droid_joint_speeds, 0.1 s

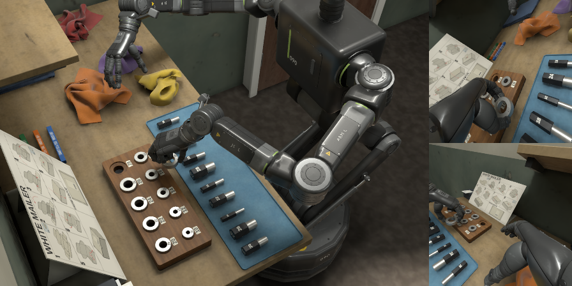R joints 48 57 -23 98 -92 69 -170, 526 -273 169, -3 46 -89, 93 34 15, 96, tips 15 -12 123, 21 106 124, 4 106 125, -13 107 122, -28 104 102. L joints 81 27 -78 97 56 -65 36, 539 4 82, 1 -1 -100, -81 58 -1, 42, tips 15 -17 124, 24 -74 125, 5 -75 125, -10 -42 56, -22 -41 51. Torso joints 240. Base. Camera 920 840 1227, -35 -55 -76, -86 51 3

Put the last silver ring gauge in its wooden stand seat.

[0.03, 0.01, 0.00, 0.01, 0.00, 0.02, 0.02, 0.00, 0.000, 0.000, 0.000, 0.000, 0.000, 0.000, 0.000, 0.000, 0.000, 0.000, 0.000, 0.000, 0.000, 0.000, 0.000, 0.16, -0.67, 0.02, -1.24, 0.28, 0.24, -0.58, 0.71, 0.000, 0.000, 0.000, 0.000, 0.000, 0.000, 0.000, 0.000, 0.000, 0.000, 0.000, 0.000, 0.000, 0.000, 0.000, -0.011, 0.000, 0.000, 0.00]
